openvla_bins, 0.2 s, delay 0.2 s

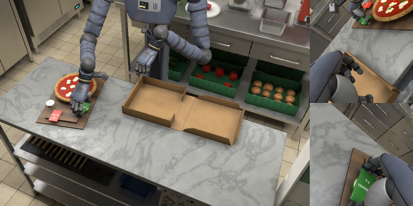R -344 27 1515, -1 69 73, -40 66 -63, 61, tips 15 9 124, 21 87 125, 4 84 126, -13 88 122, -28 83 109. L -58 -159 1574, -1 69 72, 71 -50 49, 29, tips 15 -16 124, 15 -78 125, 6 -43 74, -10 -40 66, -21 -39 60. Base. Camera 1149, 1 -69 -72

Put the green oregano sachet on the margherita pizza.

127 111 114 128 128 128 121 128 128 128 128 127 128 128 128 128 128 128 128 128 128 128 128 128 128 128 128 128 77 128 128 128 128 128 128 128 128 128 128 128 128 128 128 128 128 128 128
